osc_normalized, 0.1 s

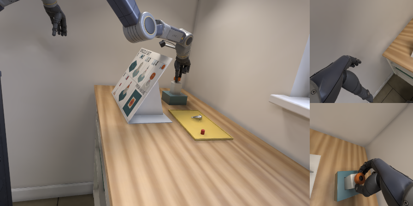R 673 -339 975, 0 -1 -100, 98 20 -1, 34, tips 15 22 124, 24 71 125, 6 71 125, -10 40 66, -22 39 60. L 387 199 1131, 0 0 -100, -91 -42 0, 96, tips 15 12 123, 21 -106 124, 4 -106 125, -13 -107 122, -28 -104 102. Base. Camera -421 -699 1184, 88 38 -30, 43 -90 12

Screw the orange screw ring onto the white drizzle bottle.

[-0.001, -0.001, 0.004, 0.001, -0.003, 0.131, 0.41, 0.000, 0.000, 0.000, 0.000, 0.000, 0.000, 0.000, 0.000, 0.000, 0.000, 0.000, 0.000, 0.000, 0.000, 0.000, 0.000, 0.000, 0.000, 0.000, 0.000, 0.000, -1.00, 0.000, 0.000, 0.000, 0.000, 0.000, 0.000, 0.000, 0.000, 0.000, 0.000, 0.000, 0.000, 0.000, 0.000, 0.000, 0.000, 0.000, 0.000]
